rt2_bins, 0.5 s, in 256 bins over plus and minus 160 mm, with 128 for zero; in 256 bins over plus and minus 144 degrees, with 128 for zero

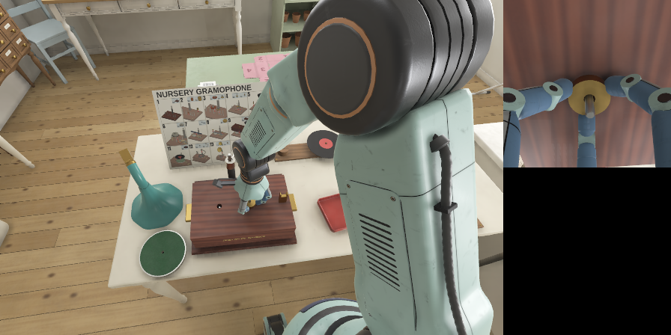R 380 156 113, 3 3 -100, 82 -57 1, 33, tips 0 -23 146, 24 13 147, -20 11 146. Base. Head -8 54. Camera 42 200 759, 58 -8 -81, -14 -99 0

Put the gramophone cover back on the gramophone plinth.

0 130 129 164 128 128 134 157 128 118 128 135 132 129 119 134 129 128 128 128 128 128
